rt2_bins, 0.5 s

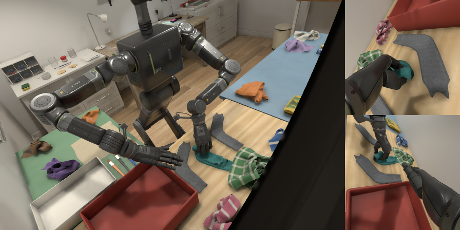R 371 -360 958, 4 4 -100, 64 77 5, 28, tips 56 104 74, 26 141 100, 4 153 102, -17 145 97, -40 123 85. L 370 -109 824, -7 5 -100, -79 61 9, 6, tips 15 -40 122, 21 -59 125, 4 -62 124, -13 -57 122, -28 -60 109. Base. Camera 843 -561 1619, -63 44 -64, 68 72 -17

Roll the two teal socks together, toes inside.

0 128 128 128 128 128 128 180 128 128 128 128 128 128 128 128 128 128 128 128 128 128 128 134 125 133 158 170 160 233 128 132 129 129 127 128 128 128 129 128 128 128 128 129 128 128 128 128
